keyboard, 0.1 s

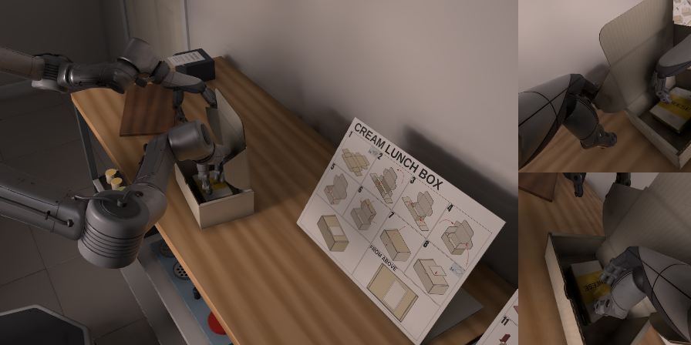R -111 862 1091, 0 100 1, 45 -1 89, 40, tips 14 23 134, 25 78 136, 6 79 135, -11 79 131. L -159 777 1263, 23 97 -13, -97 21 -13, 59, tips 13 -14 134, 25 -90 135, 7 -87 135, -12 -87 131. Base. Camera 920, 0 60 80, 100 0 0

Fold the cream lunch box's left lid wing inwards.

R> z2 L> a5 f2 s9 k1 q1 l4 x2
